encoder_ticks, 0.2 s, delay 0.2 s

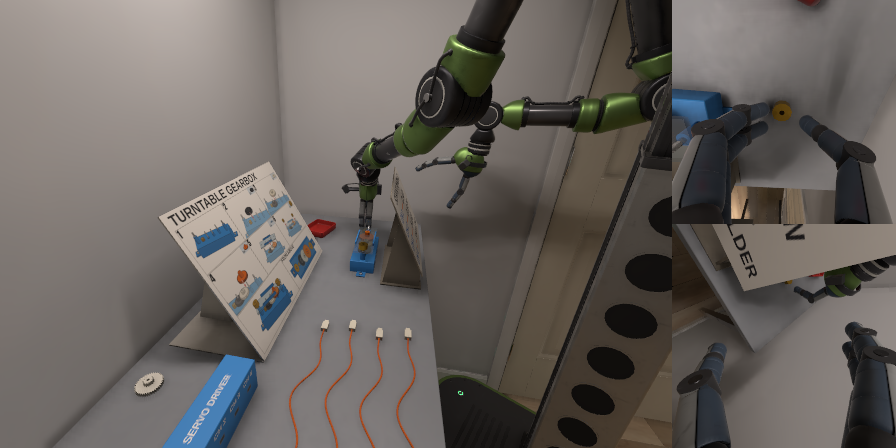R joints -15 -31 120 0 -83 0, 357 -147 181, 68 19 -71, 68 18 71, 126, tips 0 -75 146, 12 74 147, -12 74 147. L joints -25 18 48 37 -39 120, 529 -33 43, 0 0 -100, 49 -87 0, 33, tips 0 26 146, 12 -24 147, -12 -25 146. Torso joints 837. Base. Camera -22 749 443, 61 -69 -39, -75 -66 1
1879,1690,3408,2051,1103,2045,126,0,-75,146,12,74,147,-12,74,147,1765,2258,2600,2472,1610,3418,33,0,26,146,12,-24,147,-12,-25,146,837,0,0,2048

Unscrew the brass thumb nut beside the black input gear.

1879,1691,3408,2051,1102,2045,126,0,-75,146,12,74,147,-12,74,147,1842,2148,2865,2543,1359,3216,33,0,26,146,12,-24,146,-12,-25,146,837,0,0,2048
